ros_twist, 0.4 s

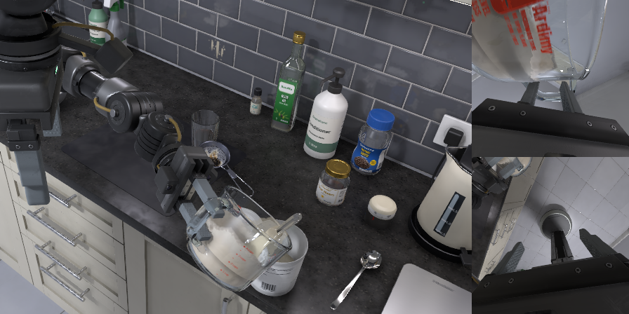R 388 7 1340, 0 0 -100, 0 -100 0, 110. L 592 77 1150, 32 -94 -10, 36 2 93, 40. Camera 488 -435 1679, 20 77 -61, 98 -18 10

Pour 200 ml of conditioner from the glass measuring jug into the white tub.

right_twist: {linear: {x: 0.000, y: 0.000, z: 0.000}, angular: {x: 0.00, y: 0.00, z: 0.00}}
right_gripper: {position: 0.110}
left_twist: {linear: {x: 0.000, y: 0.002, z: 0.001}, angular: {x: 0.01, y: -0.01, z: 0.00}}
left_gripper: {position: 0.080}
